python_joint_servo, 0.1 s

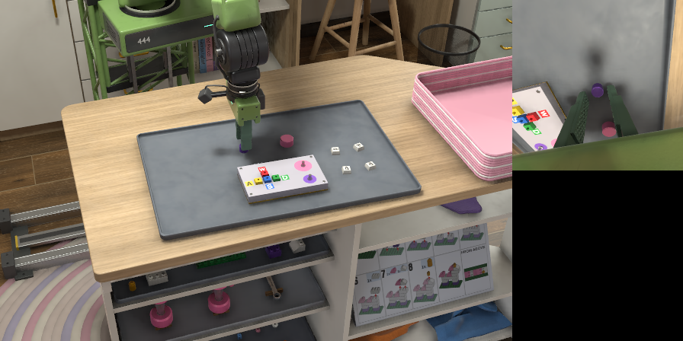R joints 2 38 121 0 21 -82, 734 -27 26, 0 0 -100, -98 19 0, 32. Torso joints 588. Base. Camera 1921 -580 1004, -70 34 -63, 44 90 0
arm.servo_j([0.040, 0.669, 2.104, 0.007, 0.363, -1.423])
arm.gripper.move(0.032)
torso.move(0.588)
base.move(0.000, 0.000, 0.000)

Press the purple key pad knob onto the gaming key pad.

arm.servo_j([0.038, 0.688, 2.105, -0.009, 0.350, -1.397])
arm.gripper.move(0.027)
